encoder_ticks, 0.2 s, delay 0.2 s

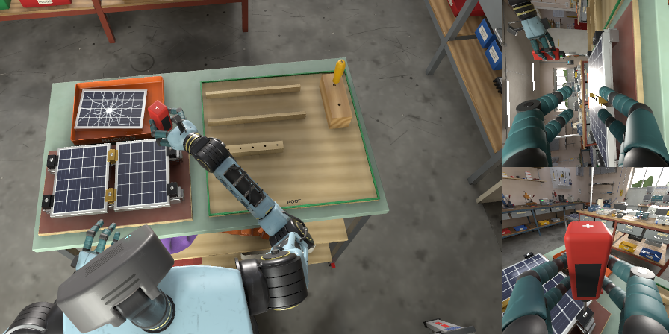R joints 25 20 -30 107 28 -42 93, 612 -33 1139, 79 55 -27, 58 -82 2, 34, tips 19 -24 129, 19 27 131, -19 26 131, -19 -24 130. L joints -51 54 -11 135 76 20 -50, 361 170 1022, 88 -46 -14, -13 6 -99, 36, tips 19 26 131, 19 -26 131, -19 -26 131, -19 27 131. Torso joints 821. Base. Camera -77 -137 2145, 44 -10 -89, -22 -98 1
2332,2274,1708,3264,2368,1568,3102,34,19,-24,129,19,27,131,-19,26,131,-19,-24,130,1472,2659,1920,3581,2917,2275,1476,36,19,26,131,19,-26,131,-19,-26,131,-19,27,131,821,0,0,2048

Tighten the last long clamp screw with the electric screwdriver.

2314,2277,1705,3250,2367,1598,3092,20,19,13,109,19,-27,90,-19,-28,90,-19,27,92,1472,2659,1920,3581,2916,2275,1476,36,19,26,131,19,-26,131,-19,-26,131,-19,27,131,822,0,0,2048
